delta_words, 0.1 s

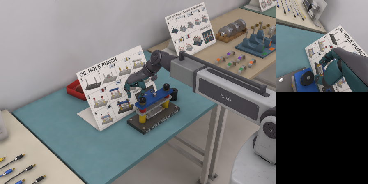R -13 882 1257, 0 100 0, -99 0 17, 36, tips 15 22 122, 24 73 123, 6 73 123, -8 32 78, -18 32 70. Base. Camera 1858, 0 57 82, 100 0 0

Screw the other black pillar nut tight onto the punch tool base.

R right 22 near 7 ccw 2t500500500i500500500r500500499l501500500 B500500500
